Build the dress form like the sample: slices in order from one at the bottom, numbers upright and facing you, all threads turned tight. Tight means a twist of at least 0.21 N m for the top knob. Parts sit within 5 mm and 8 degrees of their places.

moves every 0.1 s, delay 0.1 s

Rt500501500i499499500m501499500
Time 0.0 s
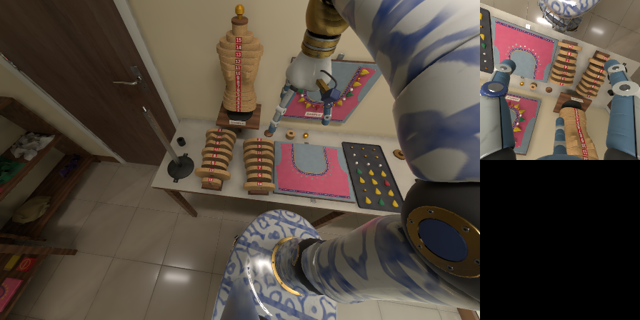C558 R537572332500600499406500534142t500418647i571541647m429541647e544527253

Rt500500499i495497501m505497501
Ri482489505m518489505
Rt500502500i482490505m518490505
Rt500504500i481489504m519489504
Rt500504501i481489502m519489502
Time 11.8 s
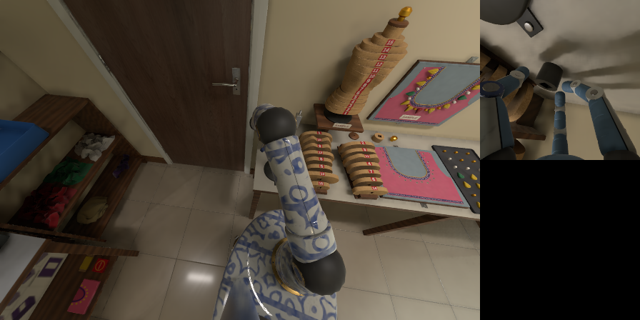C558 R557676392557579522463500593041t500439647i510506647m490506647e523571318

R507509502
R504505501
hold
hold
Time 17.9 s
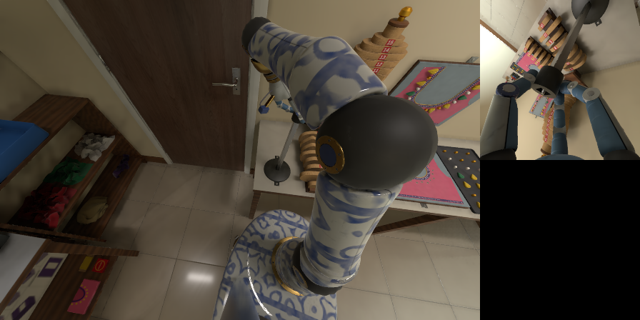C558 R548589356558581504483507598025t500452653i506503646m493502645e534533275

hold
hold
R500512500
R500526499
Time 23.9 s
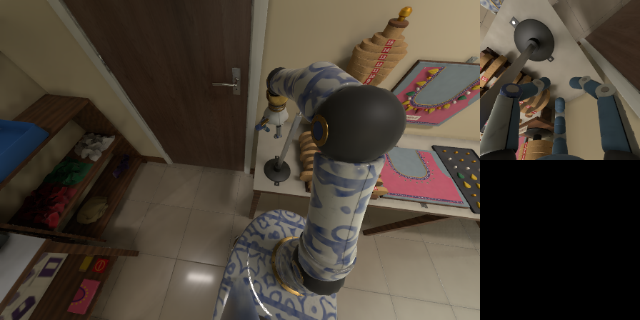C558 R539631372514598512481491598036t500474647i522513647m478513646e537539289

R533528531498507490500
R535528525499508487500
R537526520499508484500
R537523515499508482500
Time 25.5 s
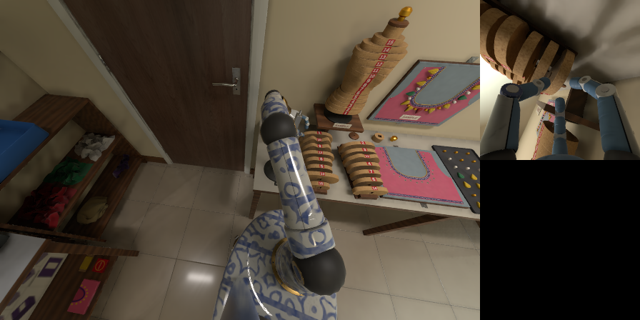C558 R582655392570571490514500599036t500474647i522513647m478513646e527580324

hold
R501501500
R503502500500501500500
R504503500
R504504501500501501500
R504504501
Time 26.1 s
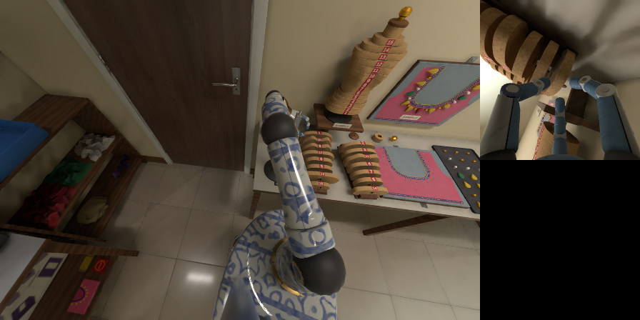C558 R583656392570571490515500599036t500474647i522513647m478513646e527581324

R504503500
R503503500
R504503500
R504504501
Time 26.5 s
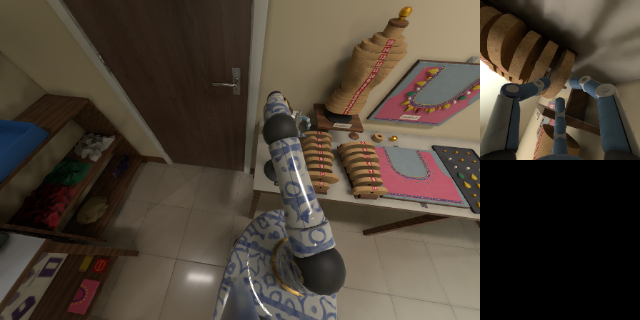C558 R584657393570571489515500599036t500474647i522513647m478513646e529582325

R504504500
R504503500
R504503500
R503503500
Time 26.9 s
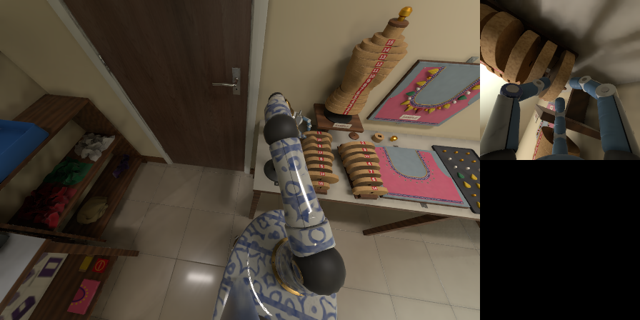C558 R586659393570571489515500599036t500474647i522513647m478513646e530583325

hold
hold
hold
R501500500t500505500i495497500m504498500
hold
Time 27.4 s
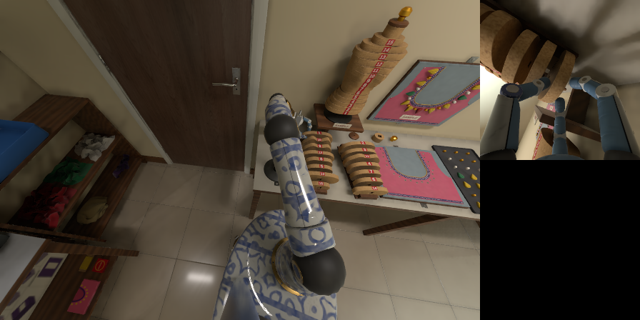C558 R587660393569571489515500599036t500474647i522513647m478513646e530584326

R501501499t500505500m504498500
Rt500501500i495497500m504497500
Ri500499500m504497500
R501500500m504497500
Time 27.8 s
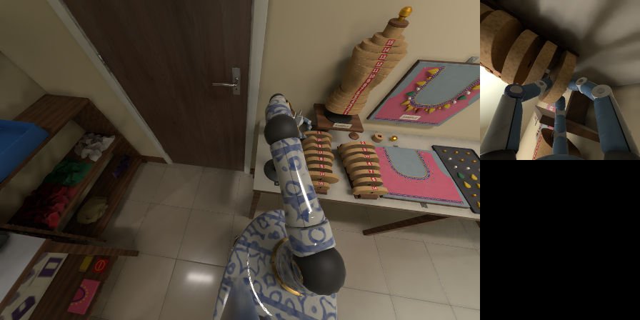C558 R587660393569571489515500599027t500477647i517511647m482511647e530584326

Rm505497499
Rt500501499m505497499
Rm505496500
Rt500506498i494497498m504496498
R500500500t500516493i482490490m515490490
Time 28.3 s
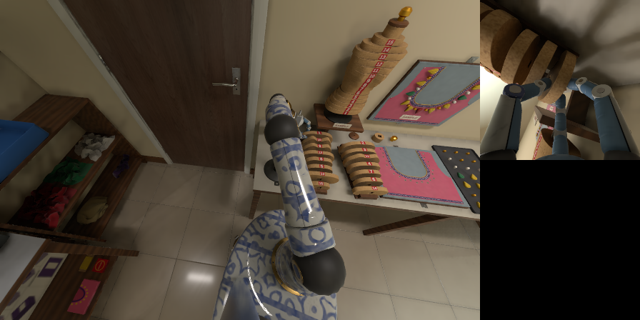C558 R587660393569571489515500599025t500476647i518510647m486509647e530584326

Rt500525488i472484482m524484481
Rt500527485i475483481m525482478
Rt500528485i484484487m518482484
R499499500i486484488m516482485
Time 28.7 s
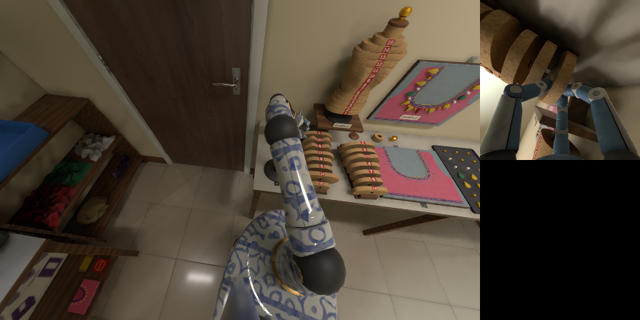C558 R587660393569571489516500599012t500478646i506508642m495508643e530584326

R496496500t500526486i487483488m516481485
R491492500m515480485
R486493500
R481496501t500527485i488482488
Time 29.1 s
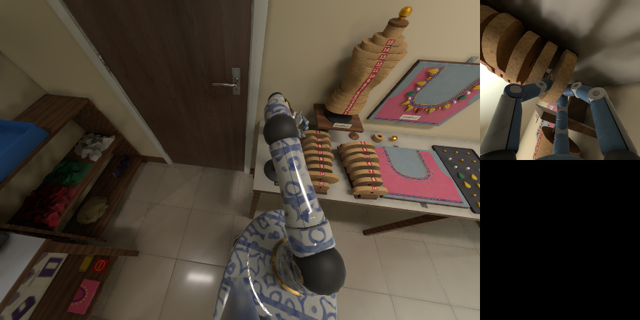C558 R585658393569571489515500599012t500478646i506508642m495508643e529583325

R475498503
R470498504m513479485
R469496504i489482489
R470494504
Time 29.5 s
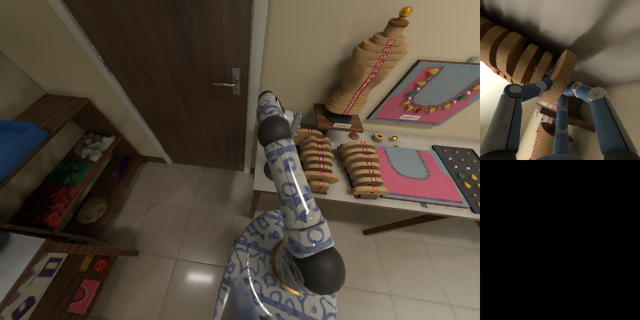C558 R573657394569571489515500599011t500478646i507508642m495508643e525584324

R471491504t500528485i490482490m512479486
R472487504
R478483503502500499500t500528484i491481490m511478486
R484479502505499499500
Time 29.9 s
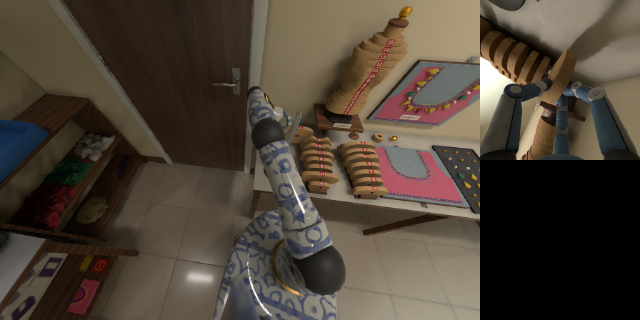C558 R561653396570571490515499599011t500478646i507508642m495508643e521586324

R489468500510498498500i492481491
R491458498514497497500i493481491m510478487
R493452495516497497500
R494451491517498497500i494481491m509478487
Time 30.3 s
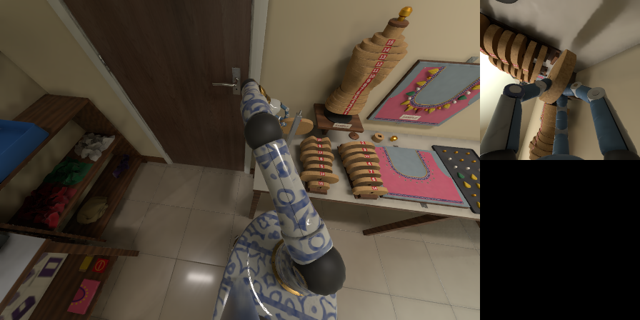C558 R556638396572569504511482598011t500477646i507507643m495507643e516575317

R495451486518498497500
R495451481518499497500i495481492m508477488
R495452476517500497500
R495455473516501498500t500530483i496481492e493469454
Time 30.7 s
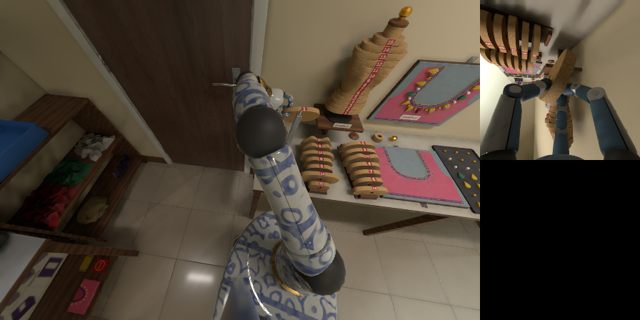C558 R554616390574562524508456589011t500477646i507507643m495507643e511555299

R495457470516502498500e496472453
R493458468517503497500e502474453
R492461467517503497500e507476455
R491464467518503498500e511480457
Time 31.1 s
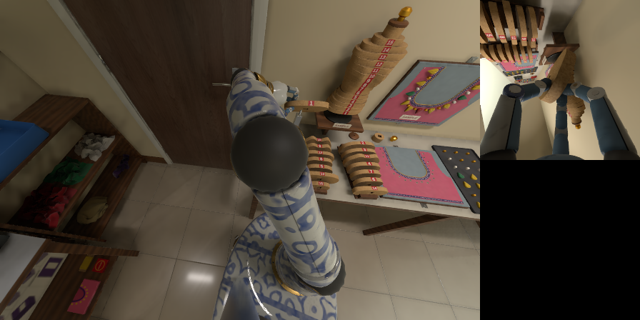C558 R551597377576552538508434575011t500477646i507506643m495507643e510542278

R490468469518502497500
R489473473518502497500i497481492
R487477477518502497500
R486481479518502497500
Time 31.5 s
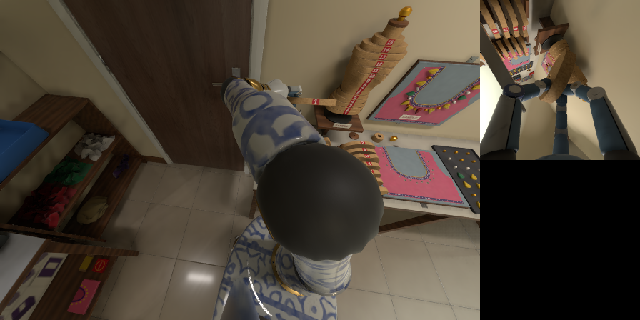C558 R547584365578539549507416554011t500477646i507506643m495507643e517534261

R485486480518501497500
R485490481518501497500
R485493481518501497500
R483497480518500497500
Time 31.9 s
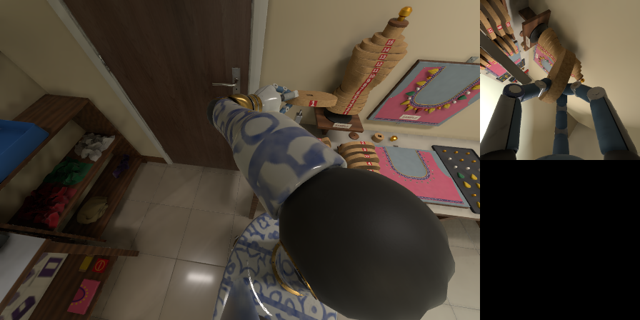C558 R540578356580521556505405529011t500477646i507506643m495507643e521531254

R484500478517500497500t500531482i497481493m507478489
R486502478515500498500
R490503482512500499500e493502495
R494502487508501499500e496501499
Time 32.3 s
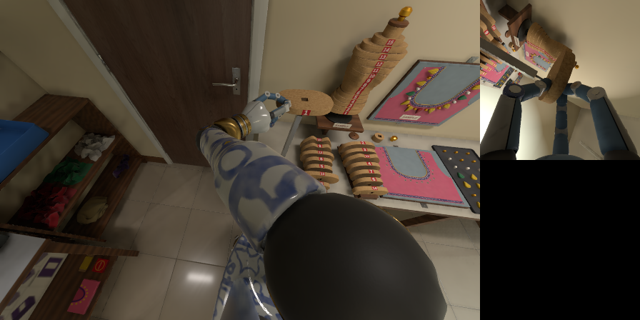C558 R533578347580504560501400505011t500477646i508506643m495507643e518532249

R497501493504501499500
hold
hold
R501500501
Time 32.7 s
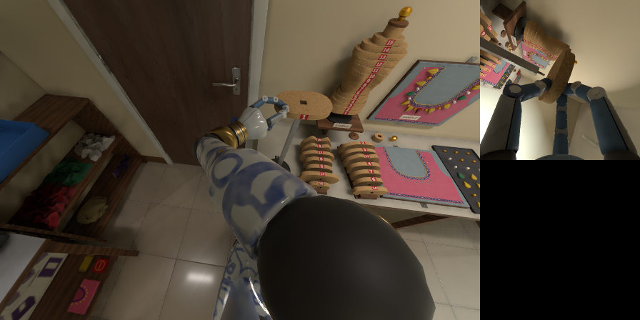C558 R532578344580500560500400500011t500477646i508506643m495507643e516533248

hold
hold
hold
R502507501501500500500e496501504
R503514501503500501500e492503507
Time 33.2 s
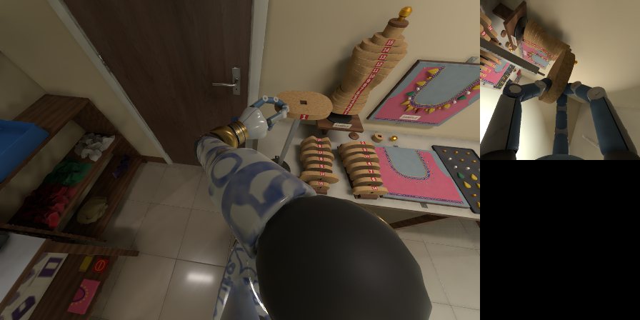C558 R532578345580500560500400500011t500477646i508506643m495507643e516533249

R502516501e492504508
R501515501e493504508
R500514501e492504507
R500514500e493504507
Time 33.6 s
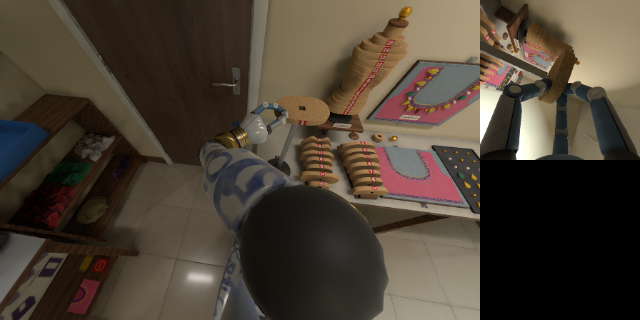C558 R533585345580499560501400497011t500477646i508506643m495507643e513534252

R500513499e494504507
R501511500e495503506
R500506500e498502503
Re500501501
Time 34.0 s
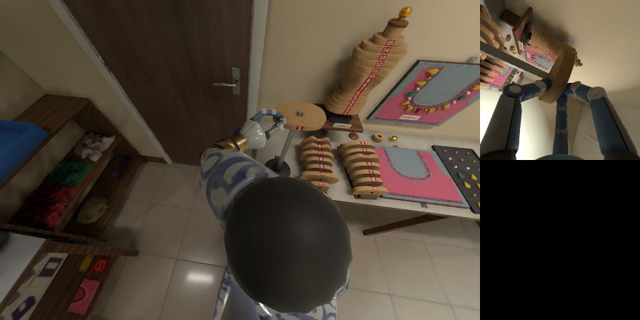C558 R533590345580499560501400497011t500477646i508506643m495507643e510536254

hold
hold
hold
R500500500t500517492i497492497m505490495
R500501500t500501500i499500500m501500500
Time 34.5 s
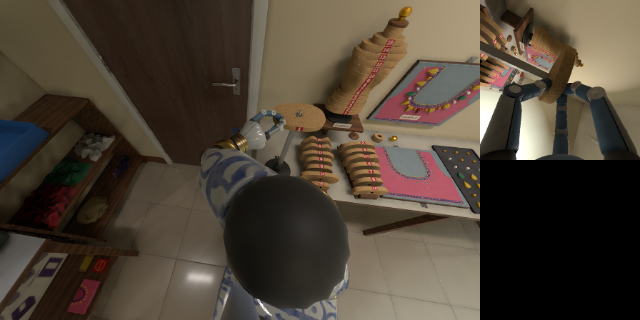C558 R533591345580499560501400497011t500477646i508506643m495507643e510536254

Rt500499500i501500500m499500500
Rt500499500i502500500m498500500
Rt500499499i502500499m498500499
R501501500t500498499i503501499m498501499
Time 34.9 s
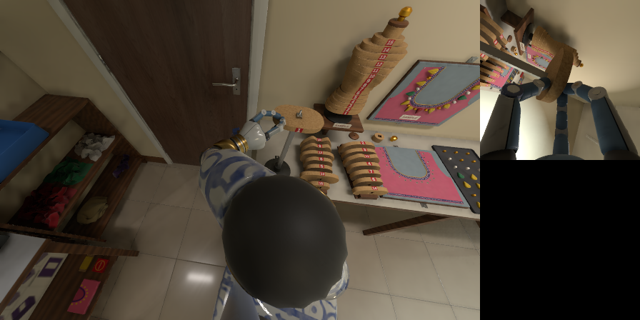C558 R533591345580499560501400497016t500474647i509508644m494508644e509536254

R501506500t500496499i510505501m488505501
R500512499t500496500i511505503m485505503
R500521500i510504503e484509507
R500531500t500499500e477514510
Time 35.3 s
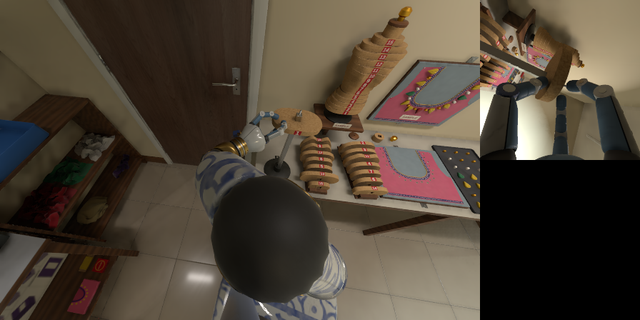C558 R533595345580499560501400497033t500470646i518512645m483512645e507537255

R500540500
R500546499499501500500t500501500i502500501
R500549500
R500550500499500501500m499500500
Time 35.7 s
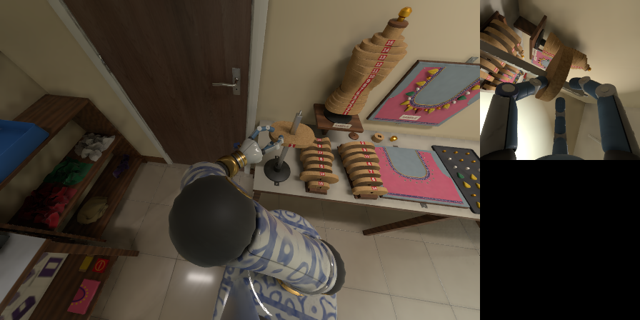C558 R533614345581498559500400497038t500469646i522513646m478513646e494547260

R500550500t500501500
R500550500498500501500
R500550500
R500549499
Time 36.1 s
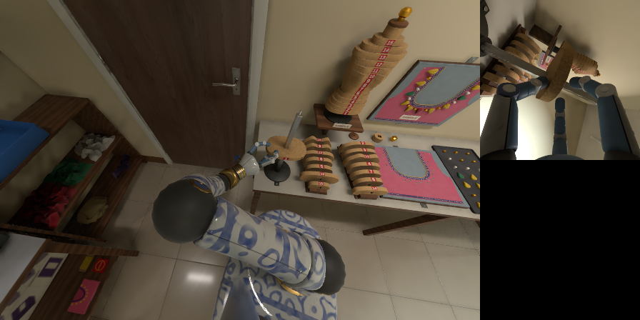C558 R533636345580499559500400498039t500470646i523513647m478513646e480564267

R500549500
R501548500
R500544500498499500500t500501500
R500537500
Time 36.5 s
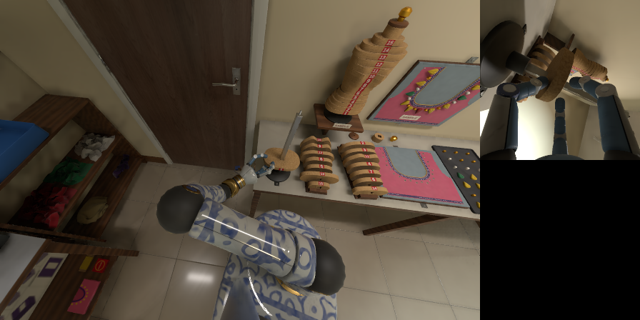C558 R533658345580499559500400499039t500470646i523513647m478513646e471583272

R500526500e492526497
R500517500e492521490
R500508499e496511494
R500502500t500501500e499502498
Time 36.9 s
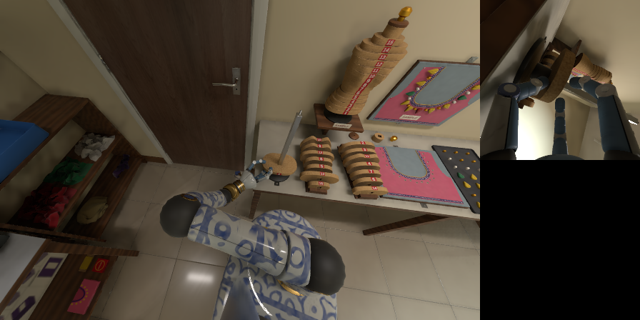C558 R533668345580500560499400500038t500471647i523513647m478513646e467596272

Rt500502500e500499500
Rt500503500
Rt500502500
hold
R499499499
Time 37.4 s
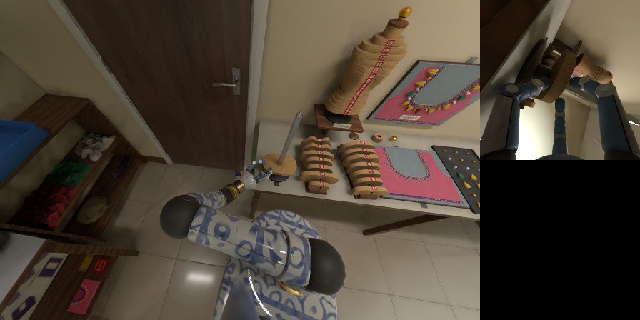C558 R533669345580500560500400500036t500474646i523513647m478513646e467597272

R494499495e497502490
R488500491e494504480
R483499488e494503477
R482498488e495501478
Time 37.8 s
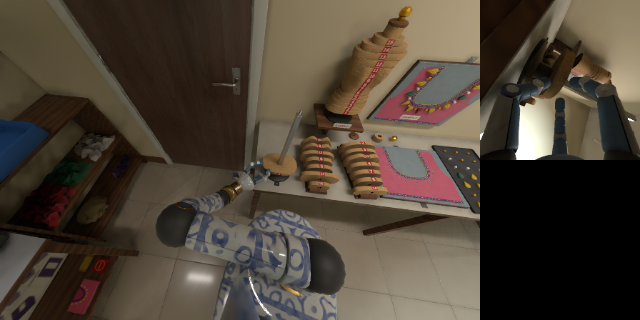C558 R529668342580500560500400500036t500474646i523513647m478513646e466597267

R483495493497500501500e499491486
R484491499493500502500e504478496
R486485506489500504500
R486479511486499505500
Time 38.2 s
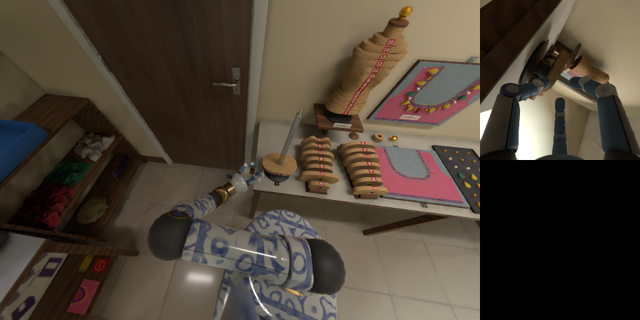C558 R521665340580507560502400508036t500474646i523513647m478513646e465593261

R487477515484498505500
R489477517484498506500
R490476518484497506500
R491477518484497506500
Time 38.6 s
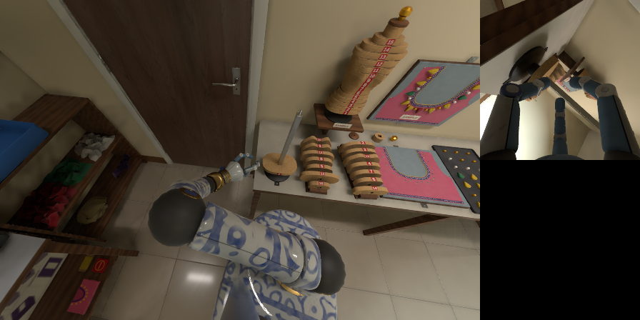C558 R516656347577528558511406532036t500474646i523513647m478513646e474572266

R493478518484497507500
R494478519484496507500
R495479518485496508500
R496480518485496508500
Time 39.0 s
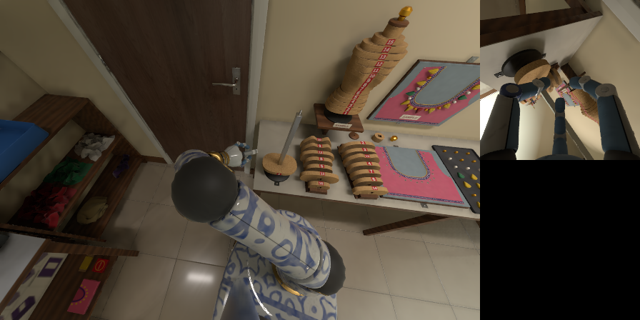C558 R512647355570549552518418554036t500474646i523513647m478513646e488556272

R498480518485495509500
R499482517485494509500
R499484517486494509500
R500485517487494510500
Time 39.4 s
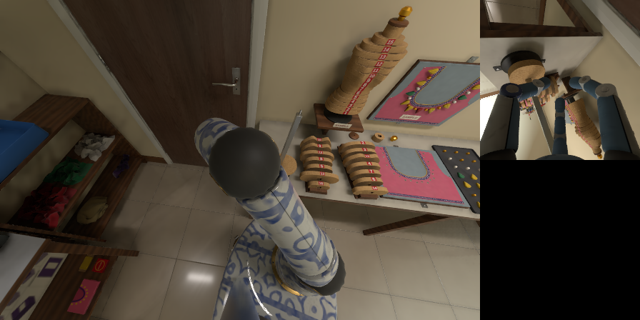C558 R511639362558569543523435573036t500474646i523513647m478513646e503546278

R501488517487494510500
R502490516487494510500
R502493516487493511500
R502495516487493511500
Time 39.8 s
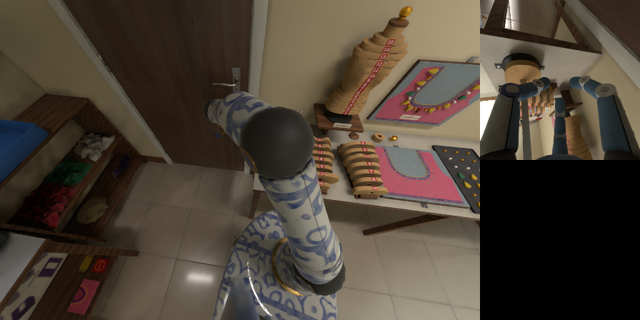C558 R511634369543584532524455586036t500474646i523513647m478513646e513543283

R502498516487493511500
R501502516488493511500
R502506515489493510500
R503508513490493509500
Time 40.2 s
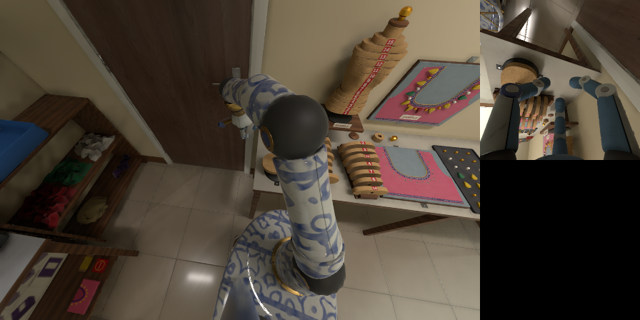C558 R511635375525595519520476595036t500474646i523513647m478513646e521544292

R502508509492494507500
R502506506495496505500
R501503503498498503500
hold
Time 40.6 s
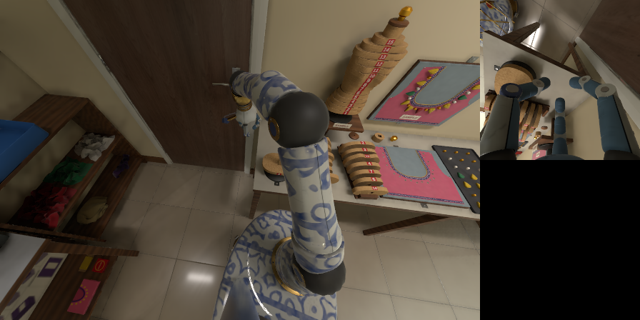C558 R512638379515598510515488598036t500474646i523513647m478513646e526548300

hold
hold
hold
B501496500
B503489500
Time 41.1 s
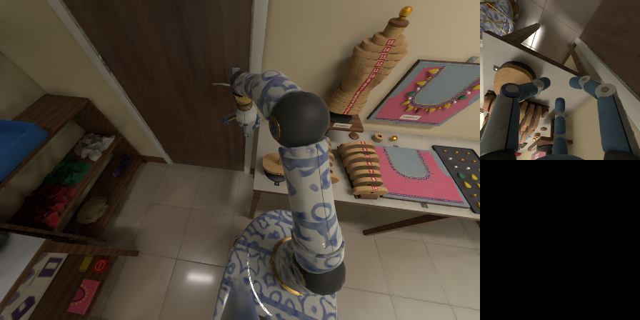C558 R512638379515598510515488598036t500474646i523513647m478513646e526549300

B505482500
B507475500
B509467501
B511461501
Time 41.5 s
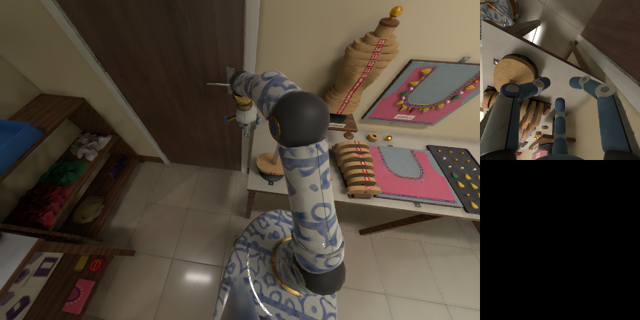C558 R512638379515598510515488598036t500474646i523513647m478513646e524548300

B513455501
B515449501
B516445501
B517441501
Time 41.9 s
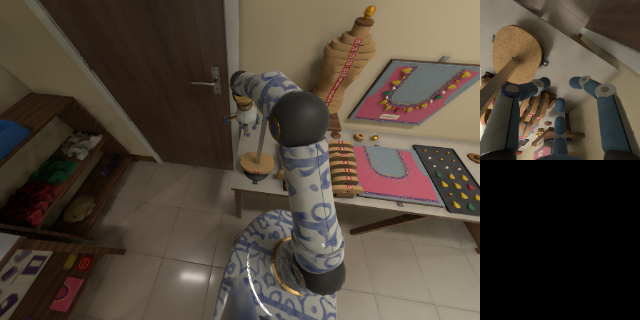C558 R512638379515598510515488598036t500474646i523513647m478513646e523549300

B517437501
B518435501
B519433501
B519432501
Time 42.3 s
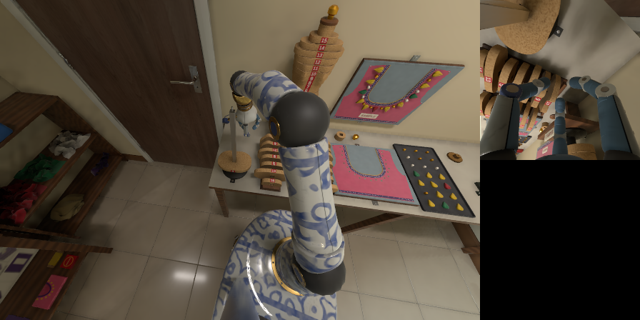C558 R512638379515598510515488598036t500474646i523513647m478513646e522549300

B519432501
B519434501
B519435501
B518437501
